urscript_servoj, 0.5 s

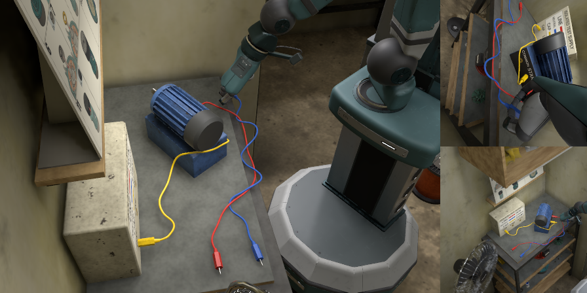R joints 32 -7 135 21 -49, 384 -221 58, -17 -43 -89, 96 11 -24, 2, tips 19 34 106, 19 56 108, 7 45 61. Torso joints 480. Base. Camera 948 383 781, -44 -50 -74, -75 66 0
servoj([0.5589, -0.1235, 2.3558, 0.3593, -0.8561])
rq_move(251)
set_thumb([0.019, 0.034, 0.106])
set_index([0.019, 0.056, 0.108])
set_middle([0.007, 0.045, 0.061])
set_torso([0.480])
set_base([0.000, 0.000, 0.0000])

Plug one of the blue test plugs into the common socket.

servoj([0.4583, -0.1441, 2.3430, 0.4672, -1.1234])
rq_move(255)
set_thumb([0.018, 0.042, 0.101])
set_index([0.022, 0.041, 0.099])
set_base([0.000, 0.000, -0.0004])
